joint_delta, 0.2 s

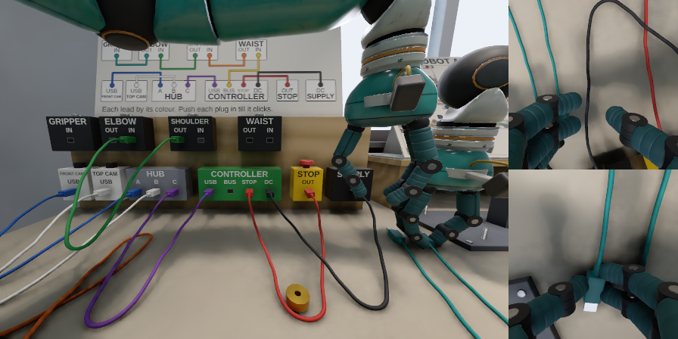R joints 91 89 -72 124 84 -74 -21, 448 -287 17, 11 0 -99, 18 98 2, 8, tips 0 -12 145, 12 13 146, -12 13 146. L joints 123 15 -73 84 90 -89 -24, 420 -171 106, 9 -7 -99, 48 88 -2, 20, tips 0 19 145, 12 -18 147, -12 -18 146. Torso joints 389. Base. Head 0 9. Camera 189 0 171, 99 0 -16, 0 -100 0

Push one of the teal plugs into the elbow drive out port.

R513515513505522484491492t500524487i500481492m500480491 L501494500489500500495501t500500500i500500500m500500500 B500500500
